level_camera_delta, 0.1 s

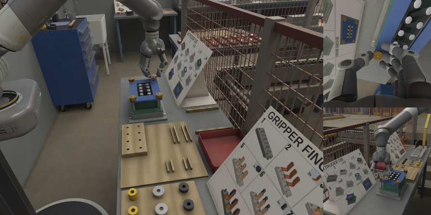R -52 429 1013, 0 100 0, -90 0 -43, 24, tips 0 -22 176, 30 19 177, 0 25 179, -30 18 177. Base. Camera 1427, -2 53 85, 100 4 0

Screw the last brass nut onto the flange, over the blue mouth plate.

R500501499500540500485t500504499i500500500m500492498r500500500 B500500500
